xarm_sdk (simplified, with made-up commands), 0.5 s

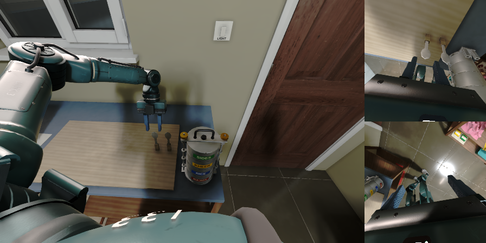R 281 -381 380, 0 1 -100, -48 -88 -1, 110. L 463 318 165, -32 -12 -94, 34 -94 0, 42. Base. Head 23 43. Camera 106 32 613, 67 29 -68, 39 -92 0
right.set_servo_cartesian([280.6, -380.6, 379.7, -179.7, 0.3, -28.7])
right.set_gripper_position(850)
left.set_servo_cartesian([463.5, 317.8, 165.0, 179.8, 20.0, 19.9])
left.set_gripper_position(321)
base.move(0.0, 0.0, 0.0)
head.move(23.0, 42.9)

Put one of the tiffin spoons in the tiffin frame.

left.set_servo_cartesian([463.2, 318.4, 125.8, 179.9, 19.6, 20.0])
head.move(22.8, 42.9)
